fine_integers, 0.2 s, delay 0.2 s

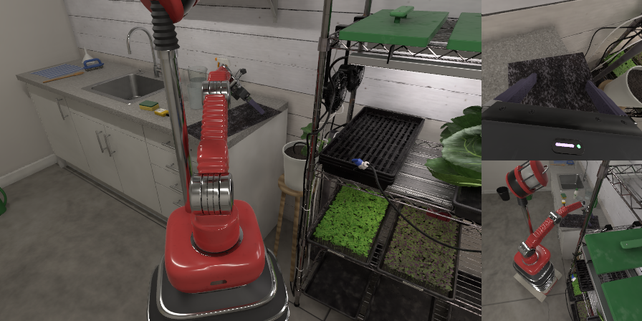R 313 799 32, 63 17 -76, 25 -97 -1, 128. Camera 9 -756 702, 11 84 -54, 99 -15 -3
31282,79851,3231,-28347,-3513,-10528,12800

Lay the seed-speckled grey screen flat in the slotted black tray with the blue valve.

31244,79888,2749,-28362,-3604,-10598,12800
